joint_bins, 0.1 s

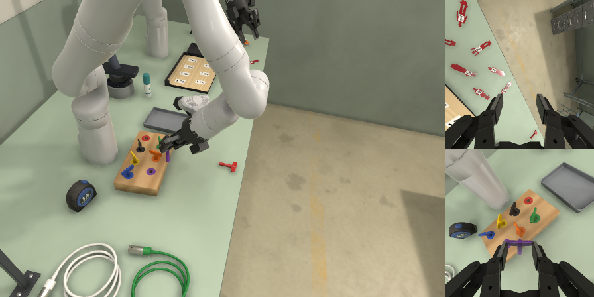R joints -28 39 -22 110 7 72 136, 290 -364 119, -59 19 -78, 62 73 -29, 41. L joints 14 7 -6 131 -1 10 99, 459 180 210, 49 -20 -85, 74 -42 53, 56. Camera 442 -947 717, -2 71 -71, 99 11 9

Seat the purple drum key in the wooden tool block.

123 138 125 121 132 139 145 99 128 128 128 128 128 128 128 167
